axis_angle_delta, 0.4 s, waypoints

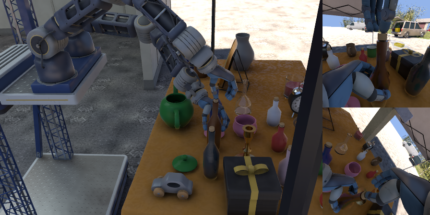R 850 -331 224, 0 -1 -100, 98 20 0, 22, tips 13 22 104, 17 57 106, 3 57 105, -11 57 102. L 831 -334 99, 0 -77 -64, -100 0 0, 43, tips 13 -8 104, 17 -63 105, 3 -65 105, -10 -62 102. Camera 782 -1201 699, -13 85 -51, 99 11 -7

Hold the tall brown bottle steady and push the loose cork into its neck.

right position: -0.2 0.1 -2.2; rotation: 0.78 0.61 0.16 0.1; gripper: 2.2; thumb: 0.0 0.0 0.0; index: 0.0 0.0 0.0; middle: 0.0 0.0 0.0; ring: 0.0 0.0 0.0
left position: 0.0 0.0 0.0; gripper: 2.9; thumb: -0.1 -1.5 -0.1; index: 0.0 0.8 -0.2; middle: 0.0 0.5 -0.1; ring: 0.0 0.2 0.0
